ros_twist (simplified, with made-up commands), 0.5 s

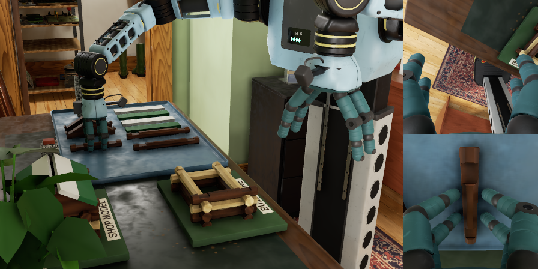R 443 -465 22, 0 0 -100, 45 89 0, 26, tips 19 -21 131, 19 21 131, -19 21 131, -19 -21 131. L 508 262 255, 0 0 -100, 0 -100 0, 112, tips 19 66 131, 19 -66 131, -19 -66 131, -19 66 131. Base. Camera 1165 617 527, -68 -64 -35, -69 72 1

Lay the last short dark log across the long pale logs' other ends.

right_twist: {linear: {x: 0.000, y: 0.000, z: 0.000}, angular: {x: 0.00, y: 0.00, z: 0.00}}
right_gripper: {position: 0.016}
right_thumb: {thumb_x: 0.000, thumb_y: 0.010, thumb_z: 0.000}
right_index: {index_x: 0.000, index_y: -0.010, index_z: 0.000}
right_middle: {middle_x: 0.000, middle_y: -0.012, middle_z: 0.000}
right_ring: {ring_x: 0.000, ring_y: 0.010, ring_z: 0.000}
left_twist: {linear: {x: 0.000, y: 0.000, z: 0.000}, angular: {x: 0.00, y: 0.00, z: 0.00}}
left_gripper: {position: 0.112}
left_thumb: {thumb_x: 0.000, thumb_y: 0.000, thumb_z: 0.000}
left_index: {index_x: 0.000, index_y: 0.000, index_z: 0.000}
left_middle: {middle_x: 0.000, middle_y: 0.000, middle_z: 0.000}
left_ring: {ring_x: 0.000, ring_y: 0.000, ring_z: 0.000}
cmd_vel: {linear: {x: 0.000, y: 0.000}, angular: {z: 0.000}}
